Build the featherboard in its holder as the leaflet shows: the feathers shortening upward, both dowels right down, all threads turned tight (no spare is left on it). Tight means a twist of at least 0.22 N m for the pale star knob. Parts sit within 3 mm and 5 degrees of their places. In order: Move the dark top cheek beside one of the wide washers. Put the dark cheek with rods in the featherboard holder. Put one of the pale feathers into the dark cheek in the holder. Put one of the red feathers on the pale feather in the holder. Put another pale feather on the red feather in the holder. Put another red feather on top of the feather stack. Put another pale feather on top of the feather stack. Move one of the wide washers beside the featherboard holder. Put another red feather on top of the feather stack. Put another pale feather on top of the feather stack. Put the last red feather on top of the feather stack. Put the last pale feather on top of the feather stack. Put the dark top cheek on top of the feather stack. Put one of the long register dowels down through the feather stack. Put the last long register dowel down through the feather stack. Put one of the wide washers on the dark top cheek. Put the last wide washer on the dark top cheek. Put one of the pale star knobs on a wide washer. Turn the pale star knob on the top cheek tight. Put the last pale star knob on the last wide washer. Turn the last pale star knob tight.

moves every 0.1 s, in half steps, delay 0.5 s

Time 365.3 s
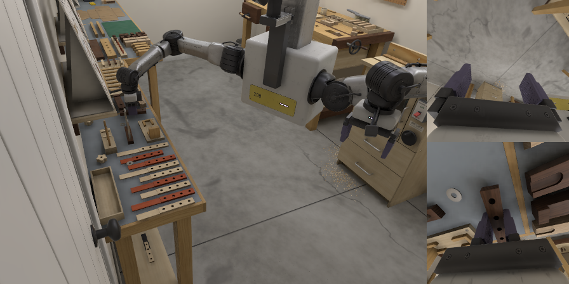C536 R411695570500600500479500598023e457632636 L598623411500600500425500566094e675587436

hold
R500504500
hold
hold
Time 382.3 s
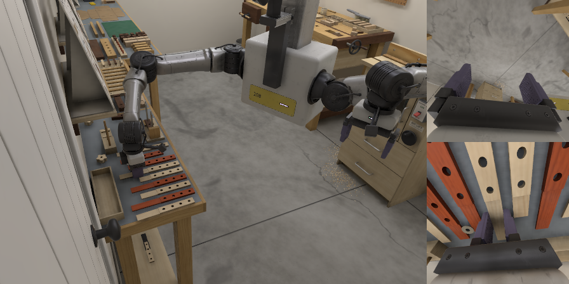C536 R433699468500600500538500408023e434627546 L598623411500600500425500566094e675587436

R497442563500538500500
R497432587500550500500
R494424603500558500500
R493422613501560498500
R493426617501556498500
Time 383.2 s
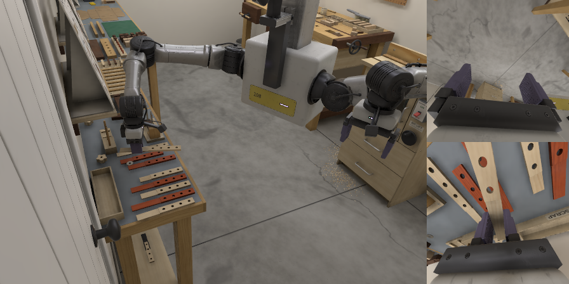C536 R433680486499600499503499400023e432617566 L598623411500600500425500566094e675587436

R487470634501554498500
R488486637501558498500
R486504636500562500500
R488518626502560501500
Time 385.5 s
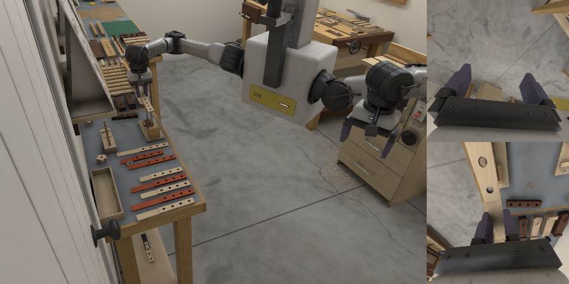C536 R426667562500600500408500461023e458633636 L598623411500600500425500566094e675587436

R500524500
R500548500
R500566500
R500568500
R500568500
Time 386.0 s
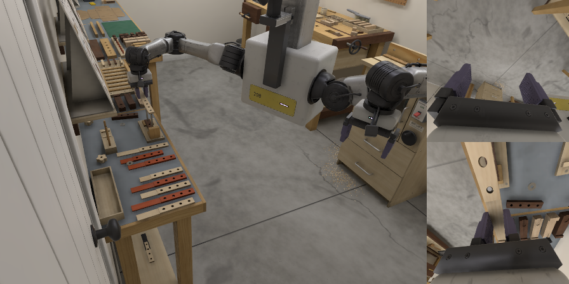C536 R426668562500600500408500461023e458633637 L598623411500600500425500566094e675587436

R500562500
R500550500
R500536500
R500520500
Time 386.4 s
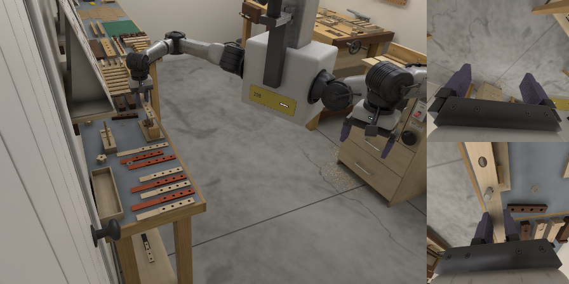C536 R426676562501600500408501461023e459633637 L598623411500600500425500566094e675587436

hold
hold
R500500500500500500510
R500500500500500500509
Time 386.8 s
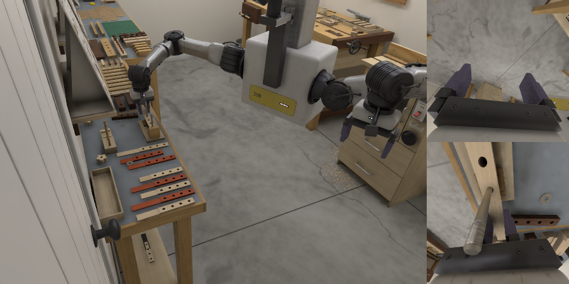C536 R426689562501600500408501461023e458633636 L598623411500600500425500566094e675587436

hold
hold
hold
hold
R500496500
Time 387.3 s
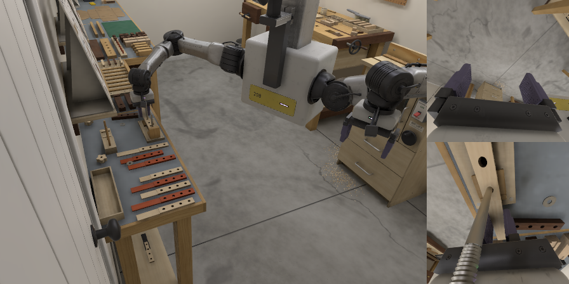C536 R426692562500600500408500461023e458633636 L598623411500600500425500566094e675587436

R498472499502496501500
R496442499500488500500
R495412490500470500500
R495396479500454500500
R498400461500444500500
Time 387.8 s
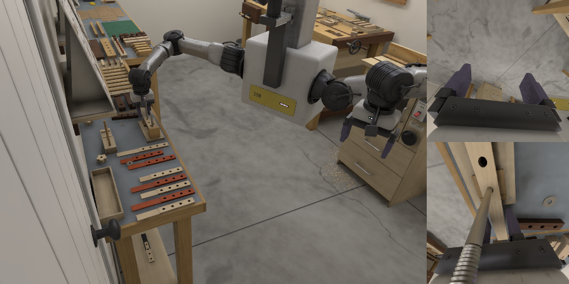C536 R426692562500600500408500461032e458633636 L598623411500600500425500566094e675587436

R505416444500444500500
R513440421500446500500
R521460401500448500500
R527480380500450500500e441444404
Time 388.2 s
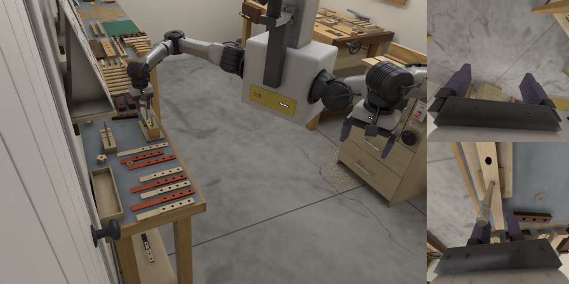C536 R425681561500600500412500452032e458632636 L598623411500600500425500566094e675587436

R532496367500454500500
R532508362500458500500
R533520360500460500500
R529524359498464499500
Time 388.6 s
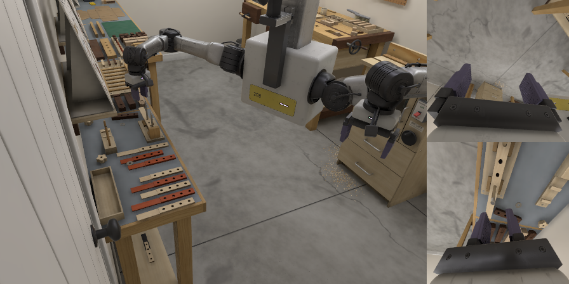C536 R426664551500600500437500422032e451627628 L598623411500600500425500566094e675587436

R529528359498466499500
R526530360498468499500e484484354
R526532360500468500500e494488354
R524532359499468502500
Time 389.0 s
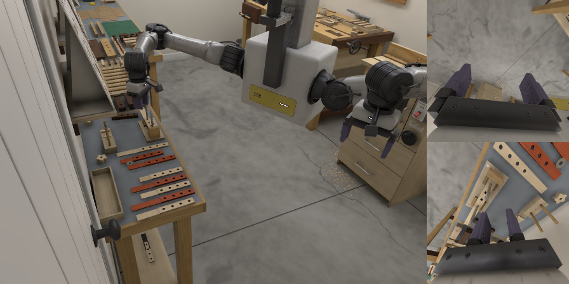C536 R432662525500600501466500406032e439616606 L598623411500600500425500566094e675587436

R524536359497468501500
R522536360498468499500
R522538360498470499500
R522538360497470501500
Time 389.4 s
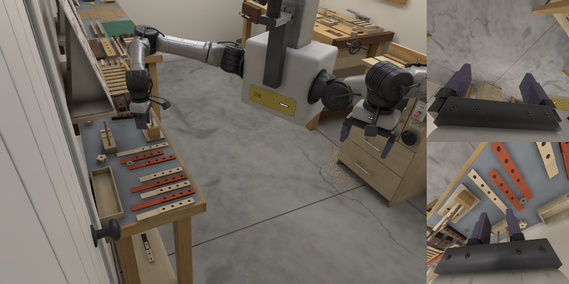C536 R438667496500600501491501400032e433611577 L598623411500600500425500566094e675587436

R520538364497470501500
R518534381499474502500
R513532400499480502500
R508528430499486502500
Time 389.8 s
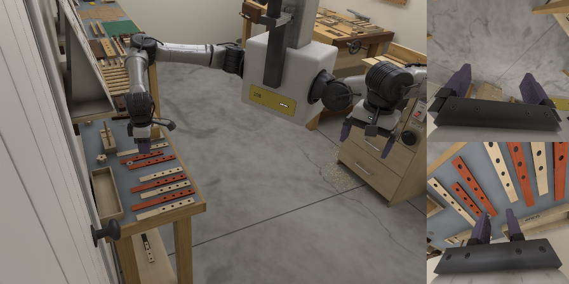C536 R443673471500600501511501401032e435613547 L598623411500600500425500566094e675587436

R503526458498492499500
R498516482498496499500
R498508495
R498500499499500502500
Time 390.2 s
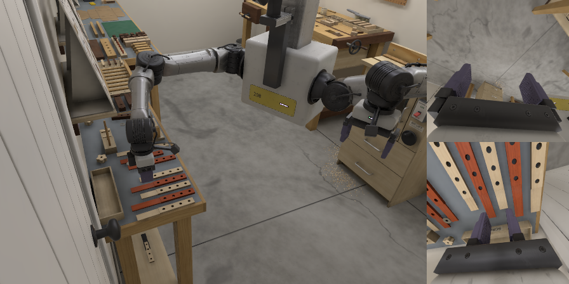C536 R448681441500600501534500406032e446620521 L598623411500600500425500566094e675587436

hold
hold
hold
hold
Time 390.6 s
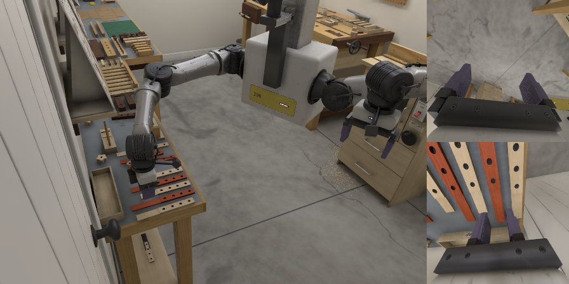C536 R450686430501600500541500409032e453625510 L598623411500600500425500566094e675587436

R500532500500504500500
R500562500500506500500
R501570503
R502550501500502500500
R498528499
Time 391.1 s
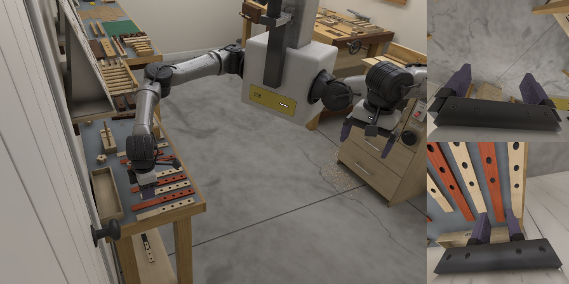C536 R449686430500600500541500409032e453625510 L598623411500600500425500566094e675587436

R498510499
hold
hold
R500500500500500500468
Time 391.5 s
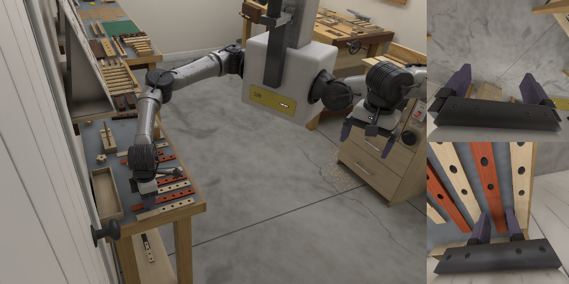C536 R449696430500600500539500408032e453630510 L598623411500600500425500566094e675587436

hold
hold
hold
hold
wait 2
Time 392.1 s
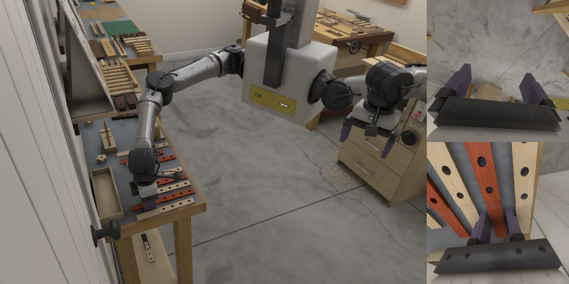C536 R449699430500600500538500408032e454632509 L598623411500600500425500566094e675587436

hold
R499488502
R498470506500502500500
R495456519500508500500
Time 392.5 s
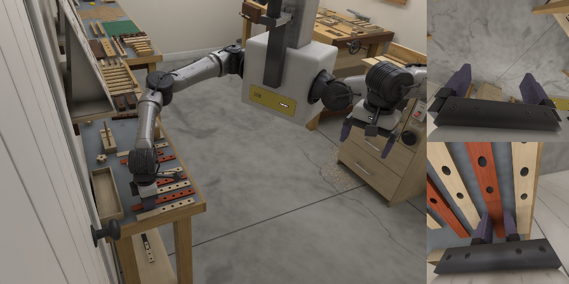C536 R449699430500600500538500408023e454632509 L598623411500600500425500566094e675587436

R492452544500514500500e465456546 Le502500501
R486450574500524500500
R480448602501532498500
R476448622501540498500
R474450634501542498500
R475450636501544498500
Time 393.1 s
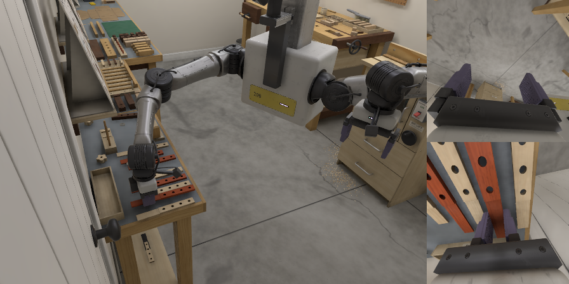C536 R449695431500600500537500407023e452629511 L598623411500600500425500566094e675587436

R477450637501544498500
R476446634503544499500e479466638
R476446634503544499500e490470638
R476444634503544499500
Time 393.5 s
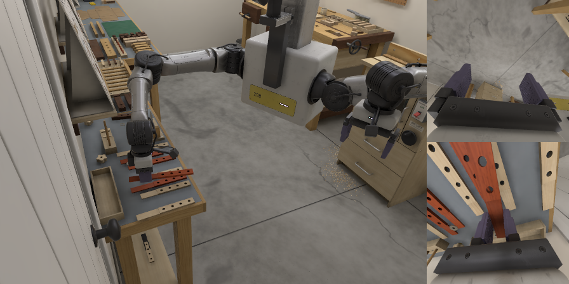C536 R446685447500600500520500402023e440619530 L598623411500600500425500566094e675587436

R478446635501544498500
R477452637501546498500
R476462641503548499500
R475476643502550501500
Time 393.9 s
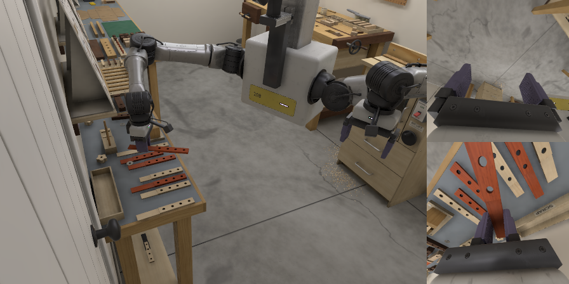C536 R441674475500600499489499401023e433612558 L598623411500600500425500566094e675587436

R474490644502550501500
R474504644501552498500
R475514643501552498500
R478520633503548499500
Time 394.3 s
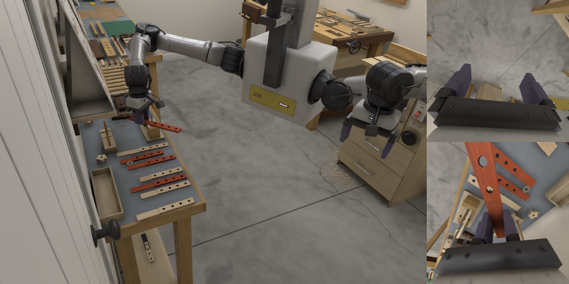C536 R436662505500600499455499411023e434610587 L598623411500600500425500566094e675587436

R480524617502542501500
R484524590502532501500
R488524560500522500500
R492518531502512501500e521524519
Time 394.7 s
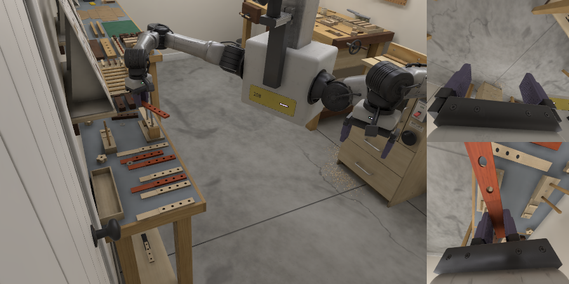C536 R430659534500600499427500431023e443619615 L598623411500600500425500566094e675587436

Re506512507
hold
hold
hold
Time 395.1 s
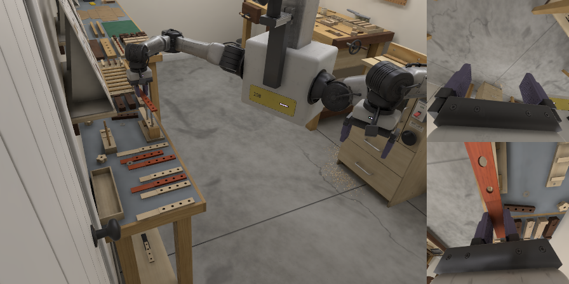C536 R427664558500600500410500456023e455630634 L598623411500600500425500566094e675587436

R500500500
hold
hold
R500506500
